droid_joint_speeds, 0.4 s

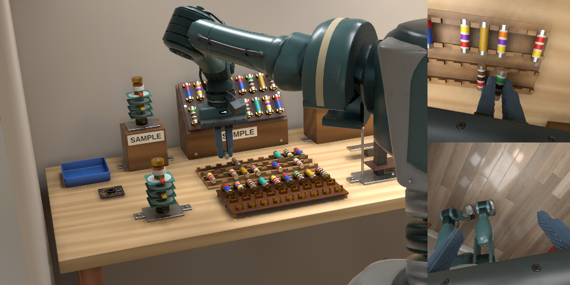R joints -6 118 27 128 124 -87 46, 306 -295 289, 0 0 -100, 0 -100 0, 110. L joints -36 103 4 75 111 -62 23, 361 620 52, 0 -1 -100, -63 78 -1, 11. Torso joints 374. Base. Camera -1017 -179 648, 81 48 -34, 49 -87 -7

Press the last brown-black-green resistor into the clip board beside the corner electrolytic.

[0.01, 0.00, 0.00, 0.00, 0.01, -0.01, 0.00, 0.00, 1.15, 0.20, -1.33, 0.55, 0.07, 0.25, -1.22, 1.00, -0.003, 0.000, 0.000, 0.000]
